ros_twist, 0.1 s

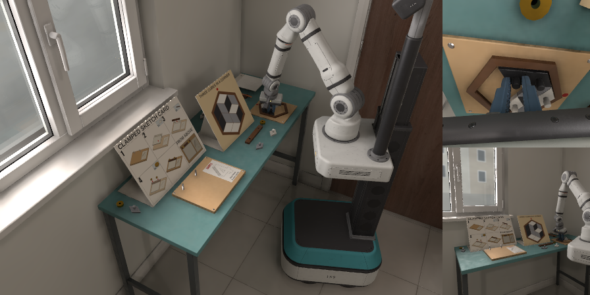R 370 -311 35, -6 -35 -94, 99 -17 0, 16. Base. Camera 413 1506 1231, 10 -77 -63, -99 -12 -1

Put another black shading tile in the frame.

twist: {linear: {x: 0.000, y: 0.000, z: 0.000}, angular: {x: 0.00, y: 0.00, z: 0.00}}
gripper: {position: 0.026}
cmd_vel: {linear: {x: 0.000, y: 0.000}, angular: {z: 0.00}}
